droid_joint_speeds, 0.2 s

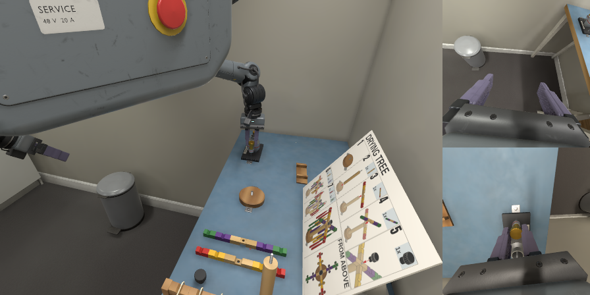R joints 57 5 114 94 72 -33 -138, 201 -557 87, -1 0 -100, 79 62 0, 25. L joints 36 33 -48 84 -62 -11 -138, 508 84 180, 13 -62 -77, -94 -33 11, 94. Torso joints 681. Camera -340 95 587, 64 -56 -53, -67 -74 -3

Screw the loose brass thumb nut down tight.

[0.33, 0.19, 0.38, 0.07, -0.31, 0.30, 1.83, 0.79, 0.00, 0.00, 0.00, 0.00, 0.00, 0.00, 0.00, 0.00, 0.001]
